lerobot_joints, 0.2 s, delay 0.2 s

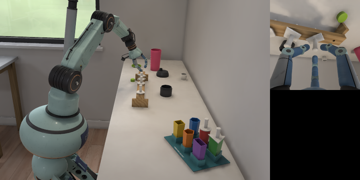R joints -67 40 73 -37 53 14, 333 576 136, 42 8 -90, 26 94 21, 36, tips 0 -26 147, 22 13 146, -22 13 147. Torso joints 252. Base. Camera 317 -1156 673, -1 93 -38, 100 3 3
{"j1.pos": -66.9, "j2.pos": 40.3, "j3.pos": 73.4, "j4.pos": -37.1, "j5.pos": 52.9, "j6.pos": 14.1, "grip.pos": 25, "thumb_x.pos": 0.0, "thumb_y.pos": -25.9, "thumb_z.pos": 146.7, "index_x.pos": 22.3, "index_y.pos": 12.8, "index_z.pos": 146.3, "middle_x.pos": -22.3, "middle_y.pos": 12.8, "middle_z.pos": 146.9, "t1.pos": 251.7, "forward.pos": 0.0, "left.pos": 0.0, "turn_left.pos": 0.0}

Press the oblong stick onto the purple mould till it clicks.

{"j1.pos": -66.5, "j2.pos": 42.1, "j3.pos": 74.7, "j4.pos": -38.6, "j5.pos": 50.1, "j6.pos": 16.2, "grip.pos": 15, "thumb_x.pos": 0.0, "thumb_y.pos": -17.8, "thumb_z.pos": 144.5, "index_x.pos": 14.2, "index_y.pos": 8.5, "index_z.pos": 144.2, "middle_x.pos": -13.1, "middle_y.pos": 7.5, "middle_z.pos": 143.6, "t1.pos": 251.7, "forward.pos": -0.2, "left.pos": 0.0, "turn_left.pos": 0.0}
